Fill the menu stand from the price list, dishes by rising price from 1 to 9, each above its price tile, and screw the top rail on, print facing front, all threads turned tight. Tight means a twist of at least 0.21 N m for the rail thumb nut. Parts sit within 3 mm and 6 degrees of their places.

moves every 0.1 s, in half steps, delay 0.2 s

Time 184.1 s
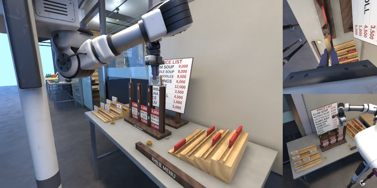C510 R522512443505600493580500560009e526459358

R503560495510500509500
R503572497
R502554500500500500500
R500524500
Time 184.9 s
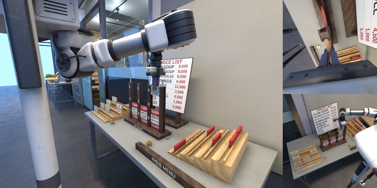C510 R522527443500600500580500560009e528469353

R502506500506500491500
R502510500511500486500
R504516501515500481500
R504520501516500477509
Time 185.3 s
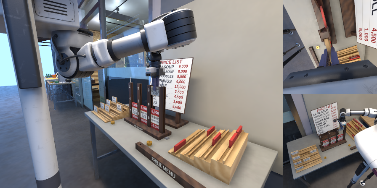C510 R522528443504600503580496560010e528469352

R506520501516500475509
R505520503518500475509
R505520503518500477509
R505526503518500477509
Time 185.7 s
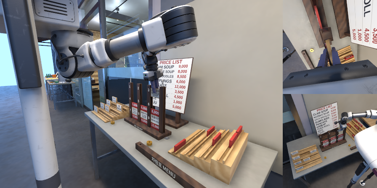C510 R523531443519597514578477558015e526470347

R505534503515500479500
R504556501512500484509
R504574501
R503572503
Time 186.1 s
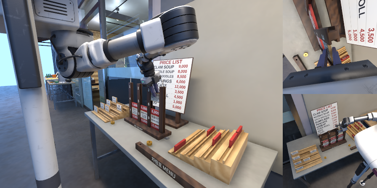C510 R523536443532592524573460555017e525472343

R503550503
R503526503
hold
hold
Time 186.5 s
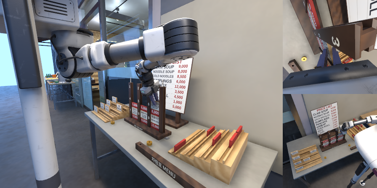C510 R523548444534591526573458554017e526479343

hold
R504506501498500500514
hold
R504506501500500500500
hold
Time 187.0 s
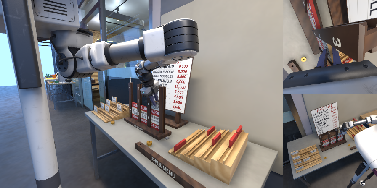C510 R523548444534591525572458554017e527479343

hold
hold
hold
hold
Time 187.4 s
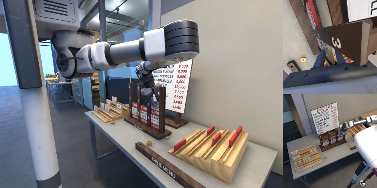C510 R524549444534591526573458554031e527479343

hold
R500484500
R498460500
R498422500e491464496
R500394502497500503500e489450495
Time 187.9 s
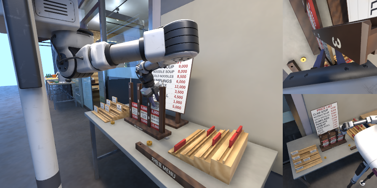C510 R524548444534591526573458554031e527479343

R500374500491500512500e487436505
R500366498484502523500e490434518
R504368493479504530500e494442527
R514380485475510535500
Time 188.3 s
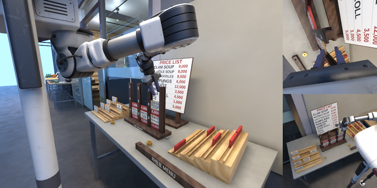C510 R524529444531592523574461555031e524469342

R538412462477524536500
R565450441482538533500
R585504425489548522500
R592546421495552513500
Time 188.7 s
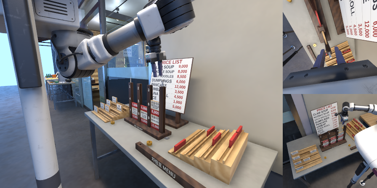C510 R525507441513599509582484555031e523459347

R592574421499552504500
R592582423500552500500
R589584424498550500500
R589584424498550500500
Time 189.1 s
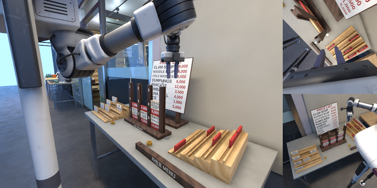C510 R544511425500600501598500522031e521463338

R589584424500550498500
R589584424500550498500
R589584424500548498500
R589584426500548498500
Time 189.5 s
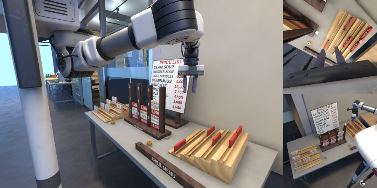C510 R562528410499600500599501487031e519471331

R589582424500550498500
R589582424500550498500
R586578430500546498500
R578572436500542498500
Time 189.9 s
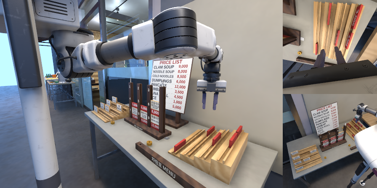C510 R580545395500600500589500454031e520480329

R558554452500532498500
R538534468498522500500
R519514488
hold
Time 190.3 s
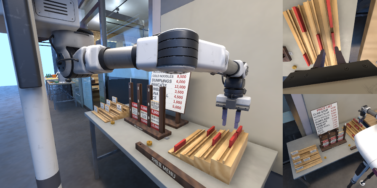C510 R595560382499600500572501430031e522488331

R501500502500500498500
R500498500
hold
hold
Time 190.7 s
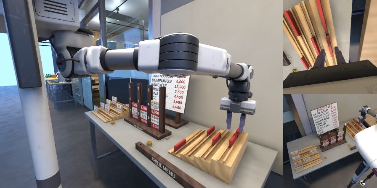C510 R598562381500600500569500427031e523489333

hold
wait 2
R500512500
R500524500
R500542500
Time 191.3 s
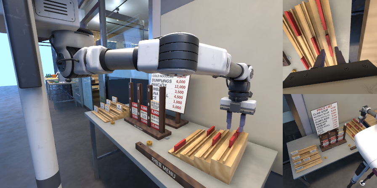C510 R598562381500600500568500427031e523489332

R500550500
R500548500
R500534498
R500516498
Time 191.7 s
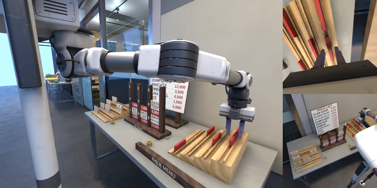C510 R597569381500600500569500427031e523493333

R500506500
hold
hold
R500500500500500500469
hold
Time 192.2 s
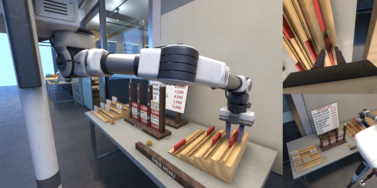C510 R597574381500600500569500427031e523495334

hold
hold
hold
hold
hold
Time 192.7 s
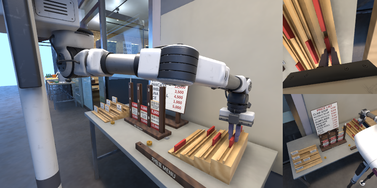C510 R597574381500600500569500427009e523495334

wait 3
R500484500
R495464503500498500500
R477438517500488500500
R456422537500476500500
R436412555500464500500
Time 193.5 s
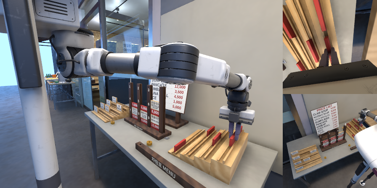C510 R597571381500600500569500428009e523493333

R423412566500456502500
R416416571500454502500e490458489
R415416573500452502500
R415416573500452502500
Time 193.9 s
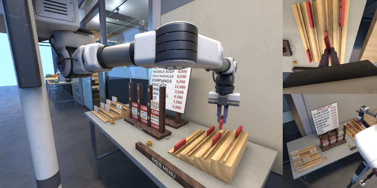C510 R586554390501600500583499444009e520483329

R415414573500452502500
R415414575500454502500
R415414573500454502500
R415414573500452502500
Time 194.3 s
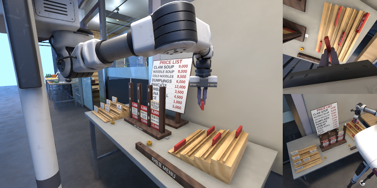C510 R569537404501600500597499474009e519475329

R415414573500452502500
R415414573500454502500
R415414573501454502500
R416414571502454500500
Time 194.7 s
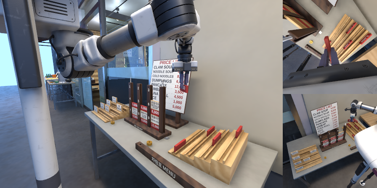C510 R552519418501600500600500507009e520466334

R416418571500452500500
R413440574500452500500
R415474573500452502500
R441536552500466502500
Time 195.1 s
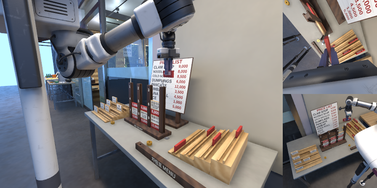C510 R535502432501600500592499539009e522458344

R471582526500482500500
R492586506
R500558502
R500528500
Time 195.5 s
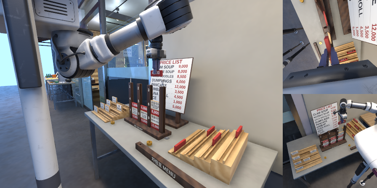C510 R523503442500600499581500559009e525459354

hold
hold
hold
hold
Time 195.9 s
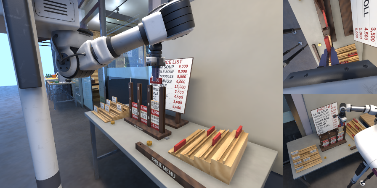C510 R522514443500600500580500560009e526463353

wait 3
R500506500493500496500
R500510500487500493500
R500514500490500491500
R500516502493500494500
R498518501499500498500
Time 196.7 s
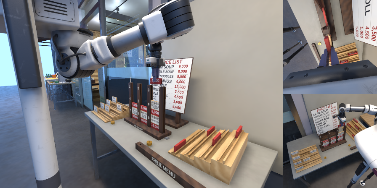C510 R522515443503600496580500560009e526461356

R497518505502500500500
R500526502509500506500
R502536499512500509500
R502542499510500509500
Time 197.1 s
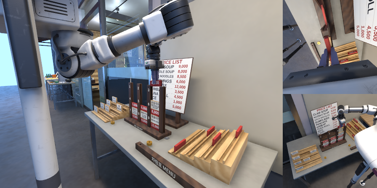C510 R522518443505600494580500560009e527461357

R500538498
R500524500
hold
hold
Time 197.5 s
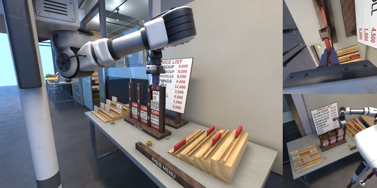C510 R522525443500600500580500560009e528468354

hold
hold
R500512500
R500526500
R500548500
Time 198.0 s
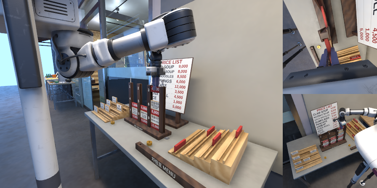C510 R522527443500600500580500560009e528468354

R500560500
R500556498
R500540498
R500520498
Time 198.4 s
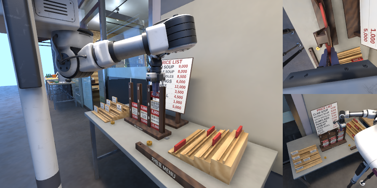C510 R522535443500600500580500560009e529472354

hold
R502502500500500500500
hold
hold
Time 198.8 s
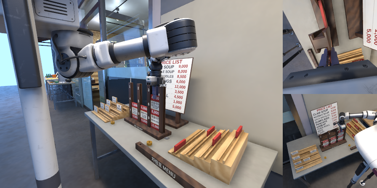C510 R522540443500600500580500560009e529475353

R500502500500500498522
hold
hold
hold
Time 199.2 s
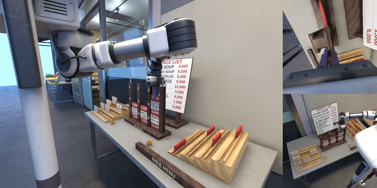C510 R522540443500600501580500560009e529475353

hold
hold
hold
hold
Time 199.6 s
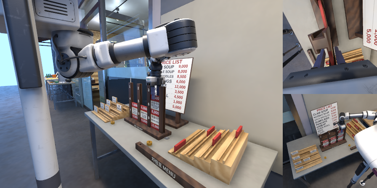C510 R522540443500600500580500560031e529475353

R502484500
R500464500
R500428500
R498400500
R498378501
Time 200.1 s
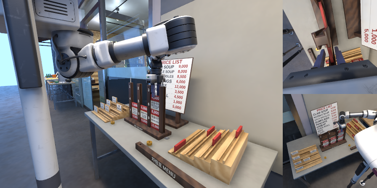C510 R522536443500600500580499560031e529473353

R488378507
R456412529
R422456552
R398500569
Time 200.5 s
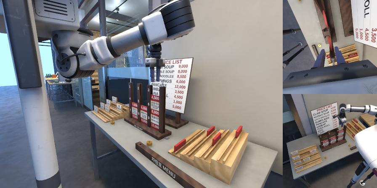C510 R521512444501600501580499560031e526463354

R393524574
R392536576500500502500e510508605
R394536576e512534616
R397536581e504536624
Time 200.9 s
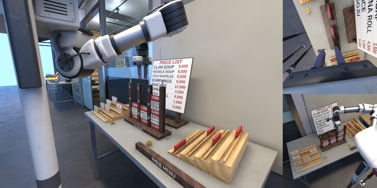C510 R501512457501600500580499560031e527457369

R402538586
R406538593
R412536597
R419536602
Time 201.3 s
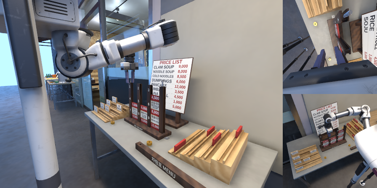C510 R481520474500600499580500560031e527462393

R424536606502502500500
R429536611
R434536614
R442536618
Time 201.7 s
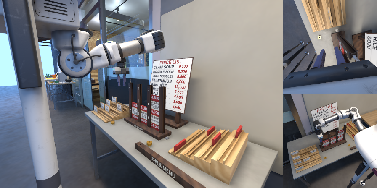C510 R466526491500600499580500560031e518464418

R448536619
R452544618
R456554611
R465574588
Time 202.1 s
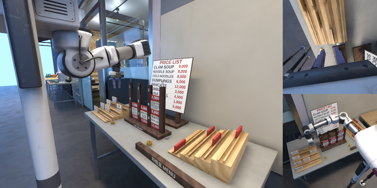C510 R452535517500600499581501559031e502470439

R479586563504500501500
R492576533
R501552515
R503526505
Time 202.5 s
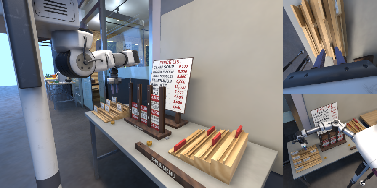C510 R444550533500600499580501559031e487480453

hold
R502500500
hold
hold
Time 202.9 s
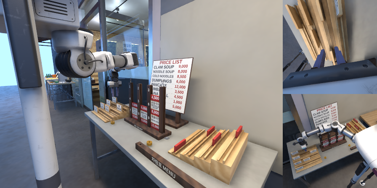C510 R444555534500600500580500559031e485484454

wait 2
B500504500
B499512500
B499521501
B499529501
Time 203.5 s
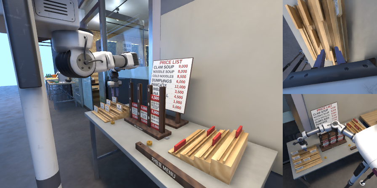C510 R445555534500600500580500559031e486484454

B499535502
B498539502
B498540502
B498539501
